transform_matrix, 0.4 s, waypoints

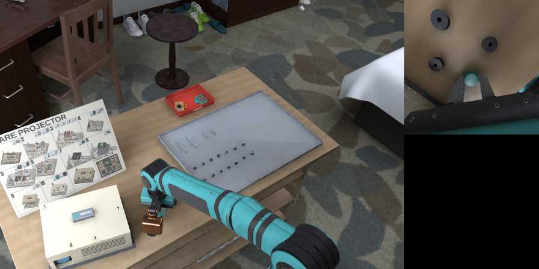R 487 -88 15, 0 0 -100, -88 -47 0, 29. Camera -11 498 1216, 35 -60 -72, -83 -55 6
matrix: 0.474 -0.881 -0.003 0.487 -0.881 -0.474 0.000 -0.088 -0.002 0.003 -1.000 0.015; gripper: 0.029

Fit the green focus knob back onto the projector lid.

matrix: 0.473 -0.881 -0.003 0.487 -0.881 -0.473 0.000 -0.087 -0.002 0.002 -1.000 0.021; gripper: 0.016
